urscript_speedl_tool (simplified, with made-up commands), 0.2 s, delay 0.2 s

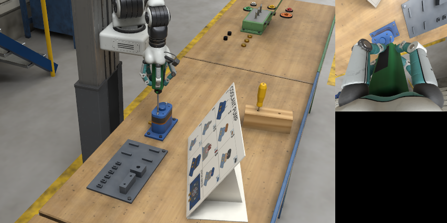R -20 781 1401, 0 100 1, -98 0 20, 37, tips 0 -32 145, 27 -9 146, 14 20 145, -14 20 145, -24 -8 146. Base. Camera 1020, 1 55 84, 100 -3 0

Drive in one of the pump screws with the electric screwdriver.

speedl(in_tool([-0.003, 0.000, 0.015, 0.00, 0.00, 0.00]), a=5)
rq_move(219)
set_thumb([0.000, 0.000, 0.000])
set_index([0.000, 0.000, 0.000])
set_middle([0.000, 0.000, 0.000])
set_ring([0.000, 0.000, 0.000])
set_little([0.000, 0.000, 0.000])
set_base([0.000, 0.000, 0.00])
